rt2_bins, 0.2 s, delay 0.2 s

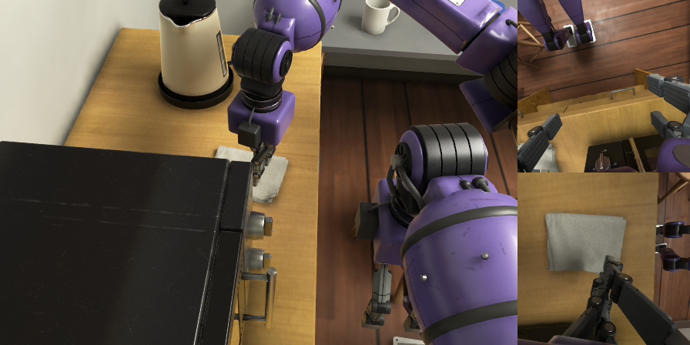R 560 -67 83, 0 0 -100, -95 30 0, 0. L 363 178 156, 0 0 -100, 0 100 0, 128. Camera 515 506 756, 5 -64 -77, -100 -10 1

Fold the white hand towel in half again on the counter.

0 126 127 128 128 128 202 255 128 128 128 128 128 128 0
